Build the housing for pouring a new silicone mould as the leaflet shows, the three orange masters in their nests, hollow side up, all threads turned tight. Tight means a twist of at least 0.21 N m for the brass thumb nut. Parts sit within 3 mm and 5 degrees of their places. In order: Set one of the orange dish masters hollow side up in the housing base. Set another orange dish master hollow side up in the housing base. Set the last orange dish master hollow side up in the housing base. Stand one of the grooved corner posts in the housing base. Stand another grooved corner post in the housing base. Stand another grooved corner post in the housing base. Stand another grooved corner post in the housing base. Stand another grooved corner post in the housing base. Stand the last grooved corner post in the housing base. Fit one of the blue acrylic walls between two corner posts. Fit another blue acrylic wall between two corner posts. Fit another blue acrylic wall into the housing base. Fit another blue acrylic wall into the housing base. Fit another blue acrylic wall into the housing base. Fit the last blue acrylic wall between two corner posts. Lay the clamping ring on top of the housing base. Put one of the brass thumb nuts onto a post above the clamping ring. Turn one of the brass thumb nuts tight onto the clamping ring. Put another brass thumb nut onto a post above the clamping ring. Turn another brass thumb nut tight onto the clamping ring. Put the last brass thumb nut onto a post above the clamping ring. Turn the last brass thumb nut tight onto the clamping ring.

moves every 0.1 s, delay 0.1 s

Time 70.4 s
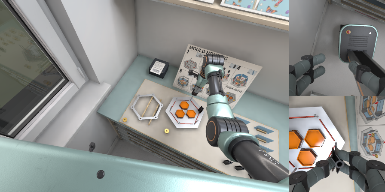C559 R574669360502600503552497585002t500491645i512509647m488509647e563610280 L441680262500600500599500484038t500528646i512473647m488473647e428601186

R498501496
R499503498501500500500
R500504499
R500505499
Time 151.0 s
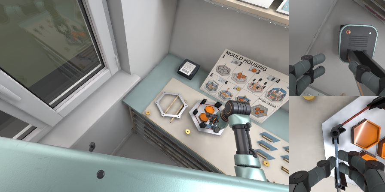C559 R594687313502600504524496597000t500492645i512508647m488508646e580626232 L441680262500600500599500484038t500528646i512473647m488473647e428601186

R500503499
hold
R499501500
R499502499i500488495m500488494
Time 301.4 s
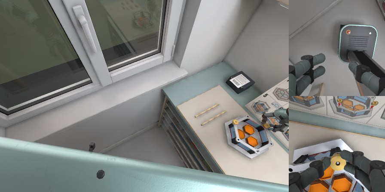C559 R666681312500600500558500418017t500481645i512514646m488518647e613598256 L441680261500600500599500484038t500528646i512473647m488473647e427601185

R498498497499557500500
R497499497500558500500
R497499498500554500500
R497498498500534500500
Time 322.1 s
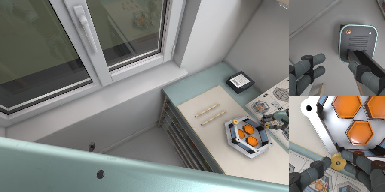C559 R666681311500600500428500569017t500482645i512515646m488519646e613598257 L441680262500600500599500484038t500528646i512473647m488473647e428601186

R500498499500558499500t500512495i500489496m500488496
R500498499500557499500
R500498499500558500500
R500498499500558500500i500489496
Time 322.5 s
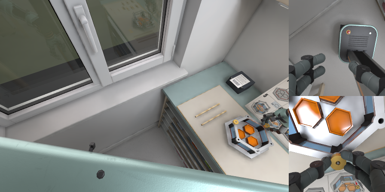C559 R666681311500600499502501600017t500482645i512514646m488518646e613599256 L441680262500600500599500484038t500528646i512473647m488473647e428601186

R500498499500558499500
R500498498500558499500
R501498498500557499500
R501498498500557500500
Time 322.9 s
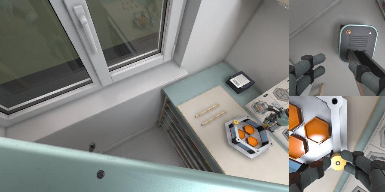C559 R666681311500600500576500565017t500482645i512514646m488518646e613599256 L441680262500600500599500484038t500528646i512473647m488473647e428601186

R500498497500558500500
R500498497500558499500
R500498497500557499500
R500498497500556500500
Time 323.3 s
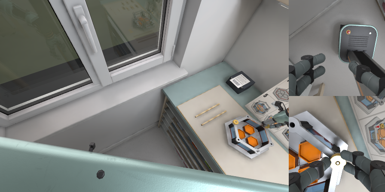C559 R666681311500600500599500489017t500482645i512514646m488518646e613599256 L441680261500600500599500484038t500528646i512473647m488473647e428601185

R499498497500543500500
R499498497500528500500
R499498496499521500500t500513495m500491497
R498498499500493500500
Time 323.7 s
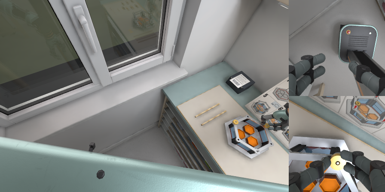C559 R666681312500600500582500443017t500482645i512513646m488518646e613598257 L441680262500600500599500484038t500528646i512473647m488473647e427601186

R498498499
hold
hold
hold
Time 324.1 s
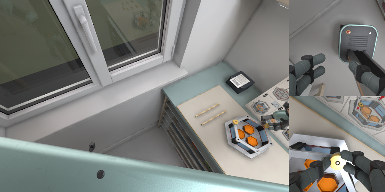C559 R666681312500600500589500454017t500482645i512514646m488517646e613598257 L441680262500600500599500484038t500528646i512473647m488473647e428601186

R498498498500508500500t500516493i500488495m500489496
R499498498500517500500t500518492i500486494m500487495
R499498498500521500500
R498498498500522500500
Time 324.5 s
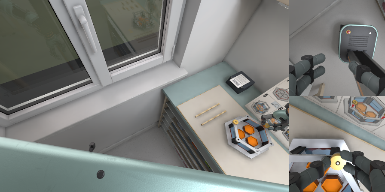C559 R666681312500600500579500438016t500482645i512513646m488518646e613598257 L441680262500600500599500484038t500528646i512473647m488473647e428601186

R498498498500522500500
R498498498500521500500
R498498498500516500500
R498498498500511500500
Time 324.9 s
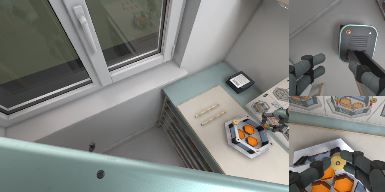C559 R666681312500600500559500419016t500482645i512513646m488518646e613598257 L441680262500600500599500484038t500528646i512473647m488473647e427601186

R498498498500509500500
R498498498500508500500
R498498499500499500500
hold
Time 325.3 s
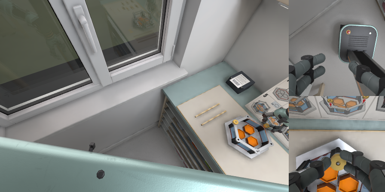C559 R666681312500600500553500415016t500482645i512513646m488518646e613598257 L441680262500600500599500484038t500528646i512473647m488473647e427601186

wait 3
Rt500515494i500490496m500488496
Rt500506498i500496499m500496499
Rt500499500i500501500m500501500
R498498498t500498500i500502500m500502500
Rt500497500i500503500m500503500
Rt500496500i500504500m500504500
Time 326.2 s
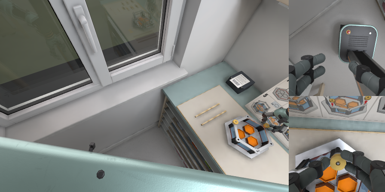C559 R666681312500600500555500416021t500479645i512515646m488521646e613598257 L441680262500600500599500484038t500528646i512473647m488473647e427601186

Rt500492500i500512500m500507500
Rt500494500i500513500m500505500
Ri500512500
R499498500i500504500
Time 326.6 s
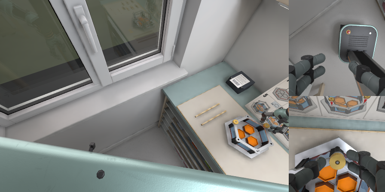C559 R666681312500600500555500416037t500473645i512527646m488526647e613598257 L441680262500600500599500484038t500528646i512473647m488473647e428601186

hold
Ri500498500
R499497499
R499492499
R499486499
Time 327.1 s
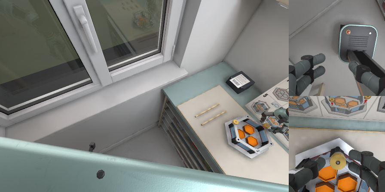C559 R666681312500600500555500416037t500472645i512527646m488526647e613598256 L441680262500600500599500484038t500528646i512473647m488473647e428601186

R499480499
R499479499
R499485499
R499493499
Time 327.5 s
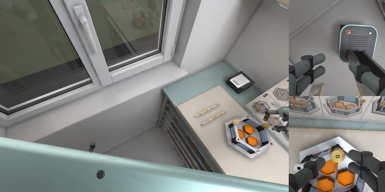C559 R666673312501600501555500416037t500472645i512527646m488526647e615598252 L441680262500600500599500484038t500528646i512473647m488473647e428601186

hold
hold
B500500496
B500500484
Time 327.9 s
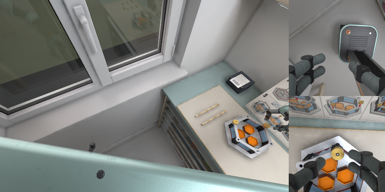C559 R666673312500600500555500416037t500472645i512527646m488526647e615598252 L441680262500600500599500484038t500528646i512473647m488473647e428601186

B500500466
B500500450
B500500440
B500500438
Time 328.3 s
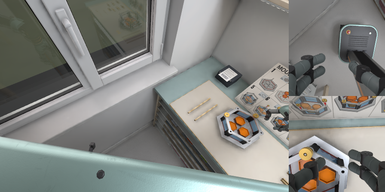C559 R666673312500600500555500416037t500472645i512527646m488526647e615598252 L441680262500600500599500484038t500528646i512473647m488473647e428601186

B499500444
B499500455
B500500473
hold
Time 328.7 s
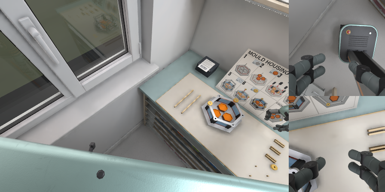C559 R666673312500600501555500416037t500472645i512527646m488527647e615598253 L441680262500600500599500484038t500528646i512473647m488473647e427601187

hold
hold
hold
hold
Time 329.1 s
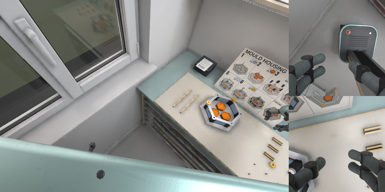C559 R666673312500600500555500416037t500472645i512527646m488527647e615598252 L441680262500600500599500484038t500528646i512473647m488473647e428601186

hold
R499500494500490500500
R499503489500479500500
R499505483500468500500
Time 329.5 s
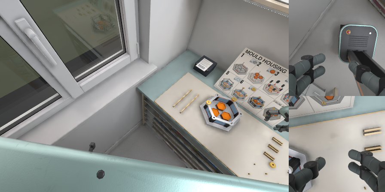C559 R666674310500600500567500425037t500472645i512527646m488527647e616599250 L441680262500600500599500484038t500528646i512473647m488473647e428601186

R499506480500461500500
R499506478500457500500
R499507478500456500500
R499507478500456500500
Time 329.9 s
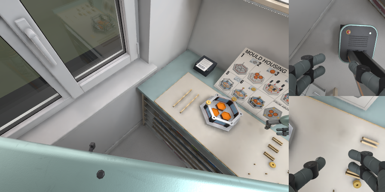C559 R666677301500600500597500476037t500472645i512527646m488527647e618600241 L441680262500600500599500484038t500528646i512473647m488473647e428601186

R499507478500456500500
R499507478500455500500
R499508478500455500500
R499508478500456500500
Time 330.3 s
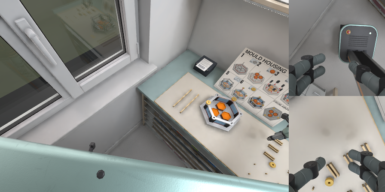C559 R666681292500600500592500540037t500472645i512527646m488527647e619599232 L441680262500600500599500484038t500528646i512473647m488473647e428601186

R500507478500455500500
R499507478500455500500
R499507478500455500500
R499507478500456500500
